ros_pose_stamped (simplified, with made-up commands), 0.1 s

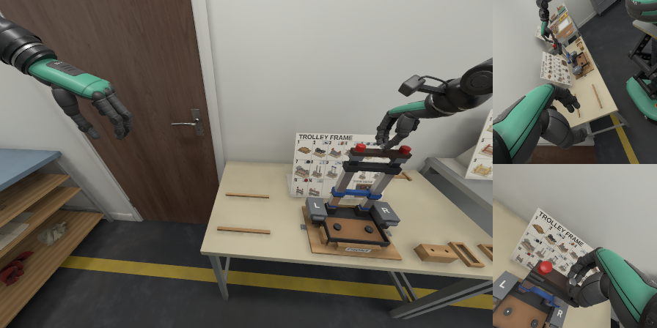R 548 -347 1132, 0 0 -100, 100 -1 0, 8, tips 15 35 123, 24 59 125, 5 59 125, -10 43 56, -22 42 51. L 408 335 1211, 0 0 -100, -17 99 0, 38, tips 15 -20 125, 24 -73 125, 7 -74 126, -10 -40 66, -21 -39 60. Base. Head 5 35. Camera 116 8 1375, 78 7 -62, 9 -100 -1
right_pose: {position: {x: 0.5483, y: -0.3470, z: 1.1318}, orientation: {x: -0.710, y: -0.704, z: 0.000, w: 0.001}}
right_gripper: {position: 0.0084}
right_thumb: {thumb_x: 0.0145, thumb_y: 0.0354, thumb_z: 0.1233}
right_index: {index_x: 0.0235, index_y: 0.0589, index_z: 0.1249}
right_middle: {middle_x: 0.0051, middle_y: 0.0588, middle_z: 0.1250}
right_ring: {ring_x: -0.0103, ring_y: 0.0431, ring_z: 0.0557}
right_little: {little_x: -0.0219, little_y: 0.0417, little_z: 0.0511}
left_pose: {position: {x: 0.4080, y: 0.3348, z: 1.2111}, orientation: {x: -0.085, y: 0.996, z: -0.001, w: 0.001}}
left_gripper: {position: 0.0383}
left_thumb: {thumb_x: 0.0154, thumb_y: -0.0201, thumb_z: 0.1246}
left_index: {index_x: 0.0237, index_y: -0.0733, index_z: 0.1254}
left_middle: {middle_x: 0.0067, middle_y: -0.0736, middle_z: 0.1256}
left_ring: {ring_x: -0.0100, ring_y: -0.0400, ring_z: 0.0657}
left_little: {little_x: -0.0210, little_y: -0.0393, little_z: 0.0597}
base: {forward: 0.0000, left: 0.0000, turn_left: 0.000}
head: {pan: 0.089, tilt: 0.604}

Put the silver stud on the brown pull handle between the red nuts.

right_pose: {position: {x: 0.5485, y: -0.3469, z: 1.1224}, orientation: {x: -0.710, y: -0.705, z: 0.000, w: 0.001}}
right_gripper: {position: 0.0000}
right_thumb: {thumb_x: 0.0159, thumb_y: 0.0560, thumb_z: 0.1149}
right_index: {index_x: 0.0215, index_y: 0.0477, index_z: 0.1208}
right_middle: {middle_x: 0.0051, middle_y: 0.0468, middle_z: 0.1190}
right_ring: {ring_x: -0.0104, ring_y: 0.0433, ring_z: 0.0552}
right_little: {little_x: -0.0213, little_y: 0.0410, little_z: 0.0518}
left_pose: {position: {x: 0.4081, y: 0.3348, z: 1.2111}, orientation: {x: -0.085, y: 0.996, z: -0.001, w: 0.001}}
left_thumb: {thumb_x: 0.0155, thumb_y: -0.0195, thumb_z: 0.1246}
left_ring: {ring_x: -0.0101, ring_y: -0.0403, ring_z: 0.0650}
left_little: {little_x: -0.0208, little_y: -0.0393, little_z: 0.0598}
base: {forward: -0.0001, left: -0.0001, turn_left: 0.000}
